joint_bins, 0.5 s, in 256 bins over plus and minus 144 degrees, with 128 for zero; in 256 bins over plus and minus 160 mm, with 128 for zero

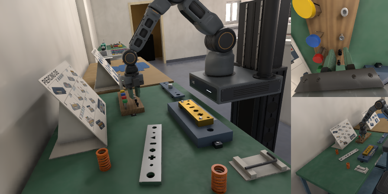R joints 1 38 106 0 37 -106, 510 -10 64, 0 0 -100, -97 -26 0, 23. Torso joints 569. Base. Camera 592 870 371, -14 -93 -34, -98 19 -11

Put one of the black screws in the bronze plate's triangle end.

128 130 128 128 127 128 63 128 128 128 128
